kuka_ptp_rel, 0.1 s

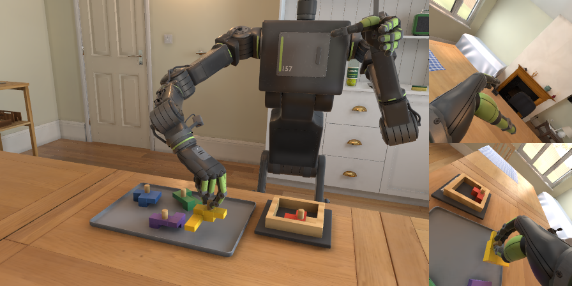R joints 61 32 -62 55 98 -64 -64, 594 -185 853, 2 4 -100, 30 95 5, 8, tips 15 34 124, 23 56 125, 7 58 125, -10 40 57, -21 41 52. L joints 41 13 -17 137 6 -91 104, 506 107 1238, 68 -71 -18, -73 -69 -2, 96, tips 15 12 123, 21 -106 124, 4 -106 125, -13 -107 122, -28 -104 102. Torso joints 448. Camera 1300 -6 1226, -93 -22 -30, -24 97 2

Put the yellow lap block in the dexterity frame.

R: PTP_REL {A1 0.02, A2 1.30, A3 -0.52, A4 4.10, A5 -1.65, A6 1.82, A7 5.52}
R: GRIP(0.0)
